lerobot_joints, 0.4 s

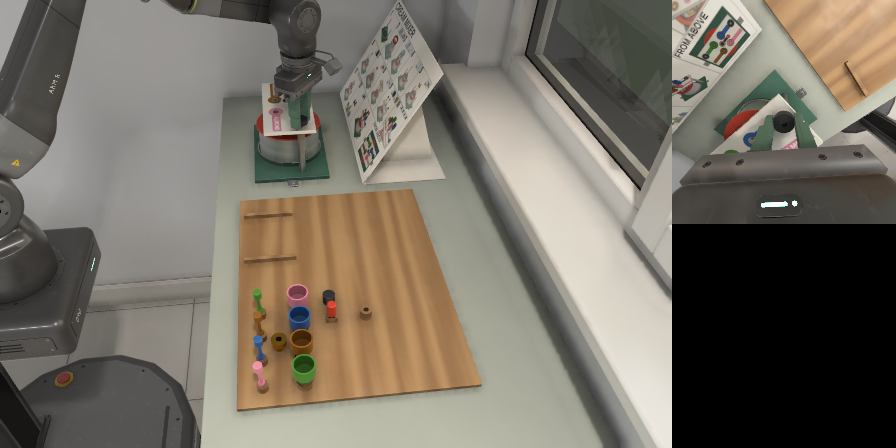R joints -35 48 62 0 70 71, 600 293 146, 0 0 -100, -60 -80 0, 28. Torso joints 458. Base. Camera 541 -761 773, 10 74 -66, 99 -12 0
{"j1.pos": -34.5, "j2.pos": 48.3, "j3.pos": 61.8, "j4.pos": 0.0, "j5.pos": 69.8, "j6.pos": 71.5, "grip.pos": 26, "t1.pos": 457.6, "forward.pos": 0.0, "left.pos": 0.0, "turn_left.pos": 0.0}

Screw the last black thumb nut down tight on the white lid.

{"j1.pos": -34.5, "j2.pos": 48.4, "j3.pos": 61.6, "j4.pos": 0.1, "j5.pos": 70.0, "j6.pos": 127.3, "grip.pos": 0, "t1.pos": 457.6, "forward.pos": -0.1, "left.pos": 0.0, "turn_left.pos": 0.0}
